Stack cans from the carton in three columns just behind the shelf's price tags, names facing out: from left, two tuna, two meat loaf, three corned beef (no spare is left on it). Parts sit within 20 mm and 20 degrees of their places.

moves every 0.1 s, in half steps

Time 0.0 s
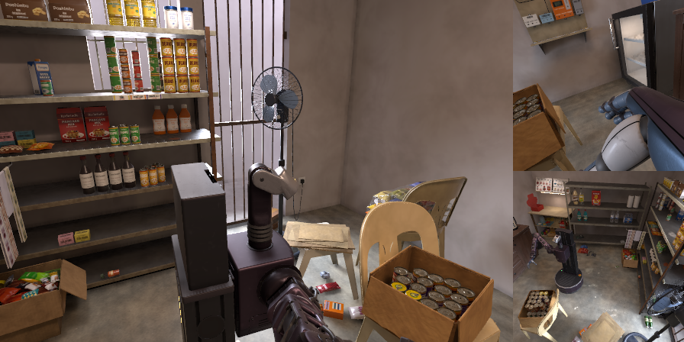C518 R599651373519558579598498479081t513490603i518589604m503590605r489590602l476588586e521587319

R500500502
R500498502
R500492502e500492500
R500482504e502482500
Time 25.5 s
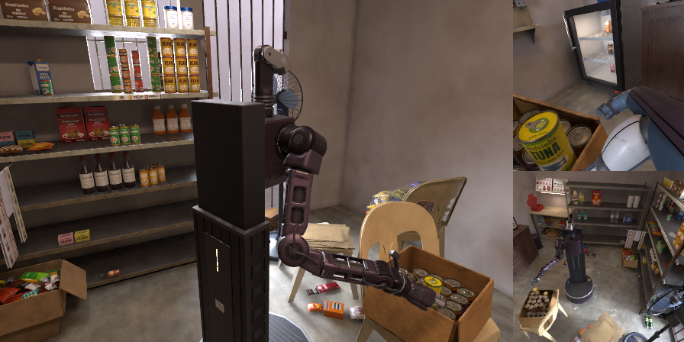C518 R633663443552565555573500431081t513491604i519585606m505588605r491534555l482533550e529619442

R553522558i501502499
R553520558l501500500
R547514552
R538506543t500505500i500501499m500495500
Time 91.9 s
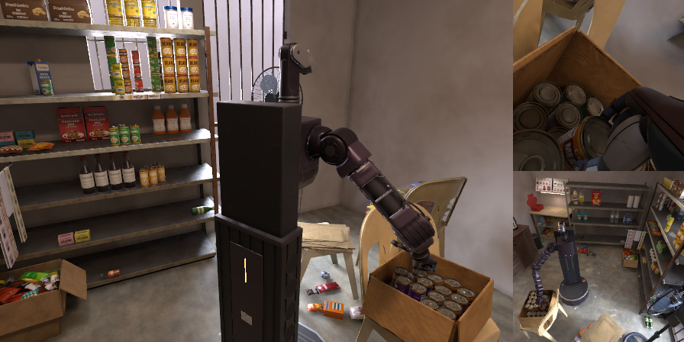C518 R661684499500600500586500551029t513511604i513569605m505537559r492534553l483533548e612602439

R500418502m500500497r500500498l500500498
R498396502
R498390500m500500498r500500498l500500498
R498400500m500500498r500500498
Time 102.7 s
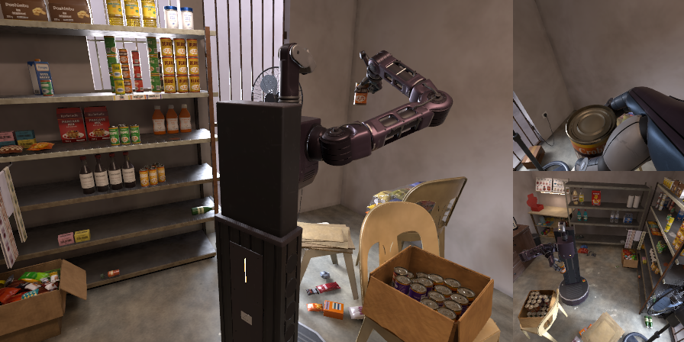C518 R613514574457563565584500555046t513512604i519572607m505571606r491536547l482536542e635524479

hold
hold
hold
hold
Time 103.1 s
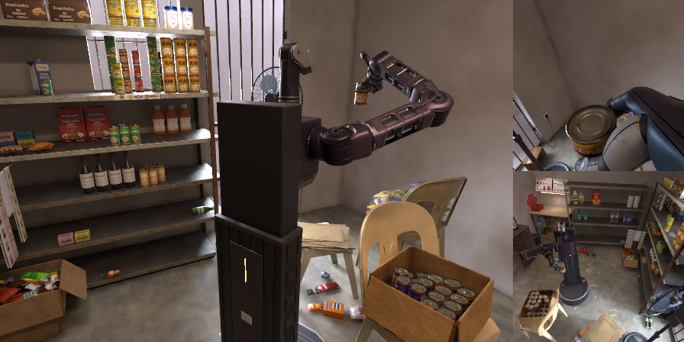C518 R614514574457562566584499555046t513512604i519572608m505571606r491536547l482536542e635524479

R494498499
R494498499
hold
hold
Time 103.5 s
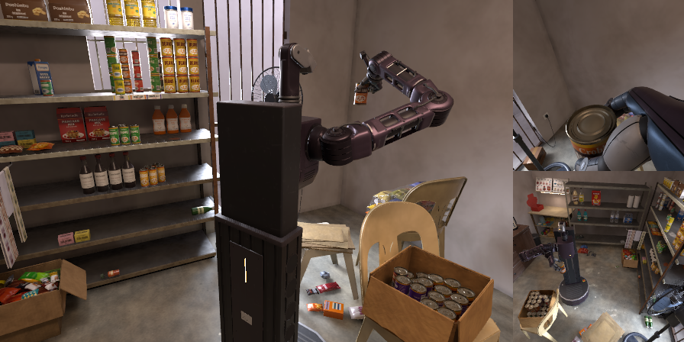C518 R613514574457562566584499555046t513512604i519572607m505571606r491536547l482536542e635524479

hold
B501503502
B503509507
B505516512
R493500507 B507523517
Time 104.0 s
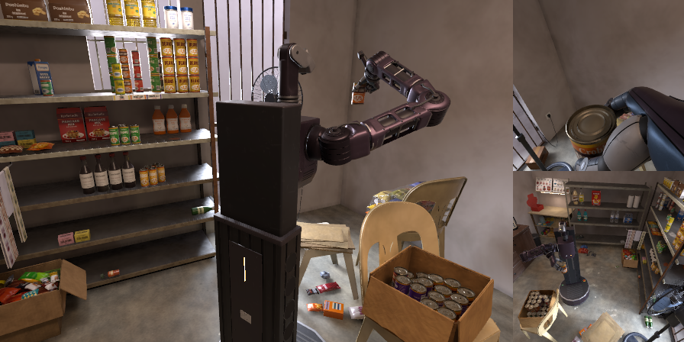C518 R610514577456562565583499556046t513512604i519572607m505571606r491536547l482536542e633524484

B508529522
B510535527
B511541532
B513547536
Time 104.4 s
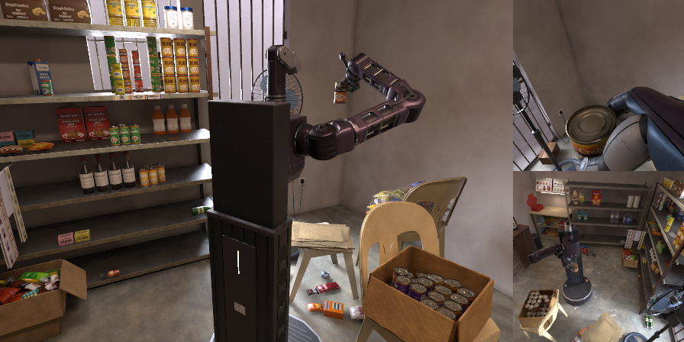C518 R595514596451562562578499562046t513512604i519572607m505571606r491536547l482536542e624524504

B514552540
B516556543
B517561547
B517564549
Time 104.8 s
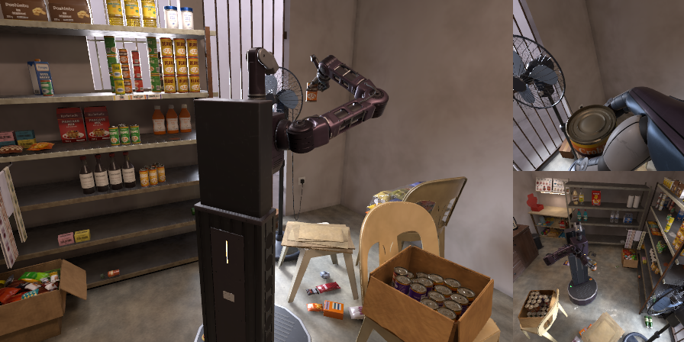C518 R566514623444562555570499571046t513512604i519572607m505571606r491536547l482536542e607524535

B518569553
B518571554
B519573555
B519575557
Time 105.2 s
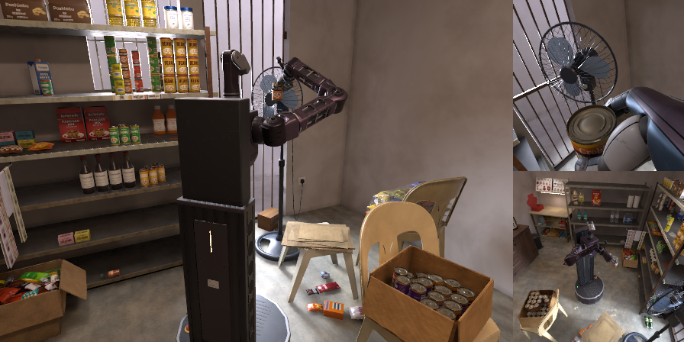C518 R526515652437562546559499581046t513512604i519572608m505571606r491536547l482536542e580524571

B519576558
B519576558
B519574556
B519573556
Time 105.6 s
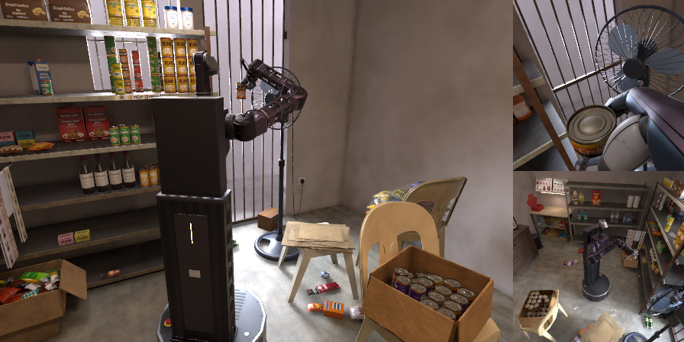C518 R484515674431562537546499589046t513512604i519572608m505571606r491536547l482536542e545524605

B519572555
B518570553
B518567551
B517564549
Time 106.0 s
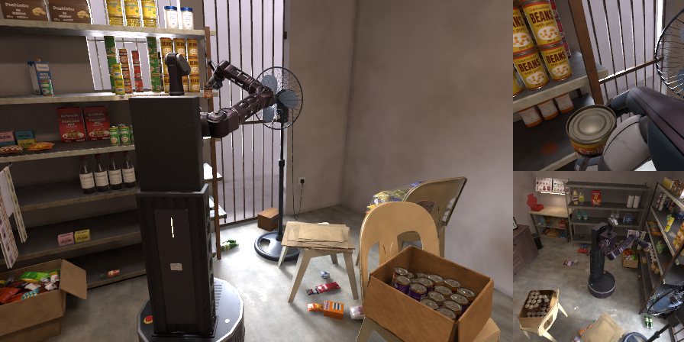C518 R437515690426562526532499595046t513512604i519572607m505571606r491536547l482536542e508524630

B516560547
B514555542
B514550538
B513545534
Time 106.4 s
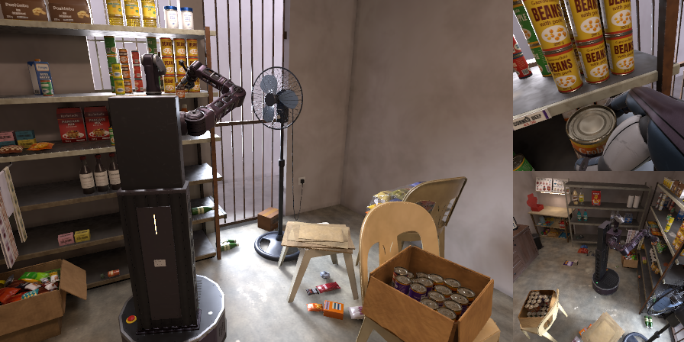C518 R391514698423562515518499598046t513512604i519572607m505571606r491536547l482536542e475524647

B511538530
B509533525
B508527520
B506520515
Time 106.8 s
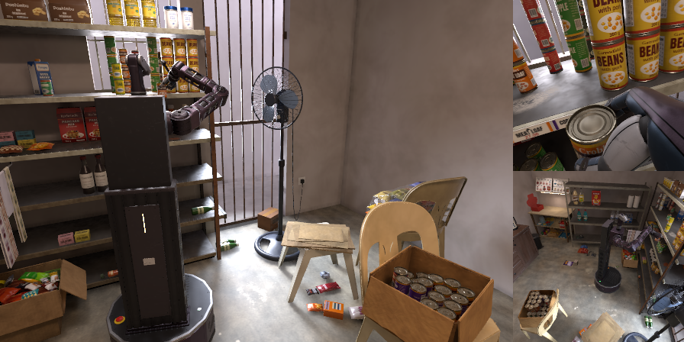C518 R367514699422562509511499599046t513512604i519572608m505571606r491536547l482536542e454524655

B504513511
B502507506
hold
hold
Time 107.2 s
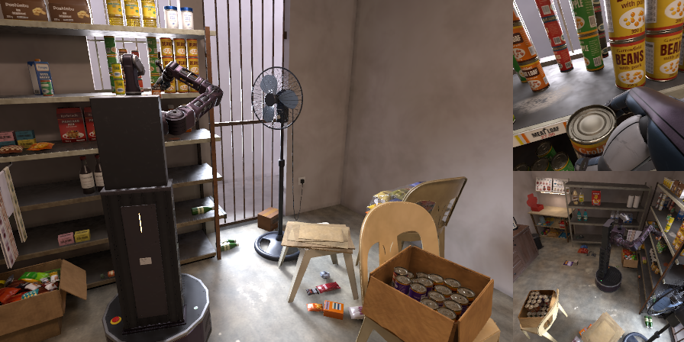C518 R360514700422562507509499600046t513512604i519572608m505571606r491536547l482536542e449524657

hold
hold
hold
hold
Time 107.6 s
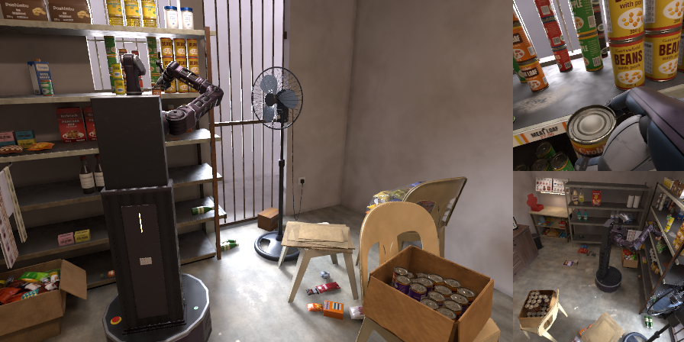C518 R361514700422562507509499600046t513512604i519572608m505571606r491536547l482536542e449524657

hold
R475478510e476472500
R450456522500502500500e448454505
R427446533500504500500e423448511
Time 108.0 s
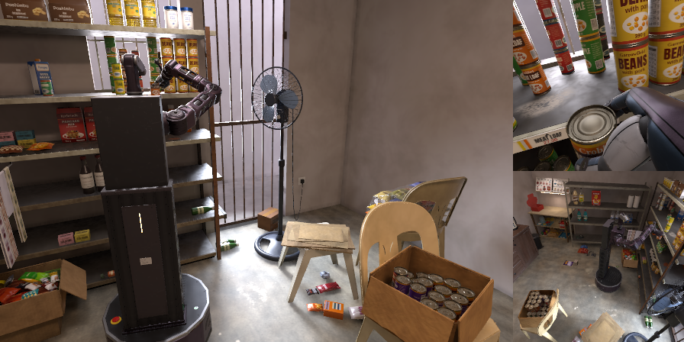C518 R359512701422562507509500600046t513512604i519572607m505571606r491536547l482536542e444520658

R421452535
R423472537
R427488536
R425498537
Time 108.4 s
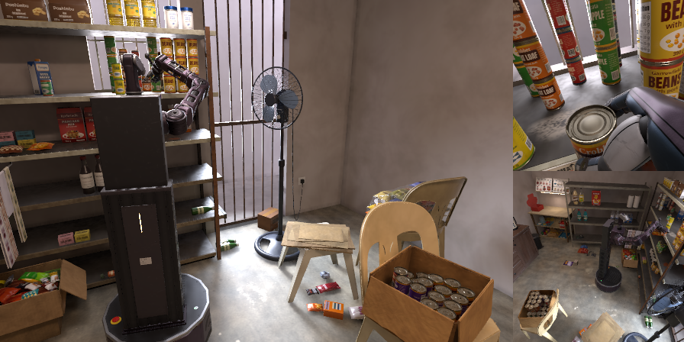C518 R343505709422562508510500599046t513512604i519572607m505571606r491536547l482536542e429514661

R425500537
R423502535
R429502532
R446506523
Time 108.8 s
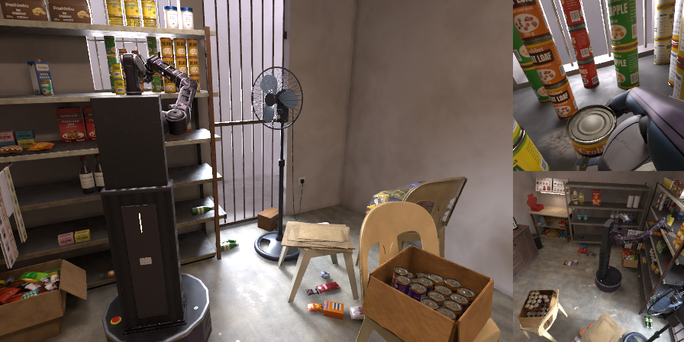C518 R330506717422562508510500599046t513512604i519572607m505571606r491536547l482536542e413514662

R467510513
R486516503
R496516500t500520496m500482495
R498512498t500507499i500499500m500494499
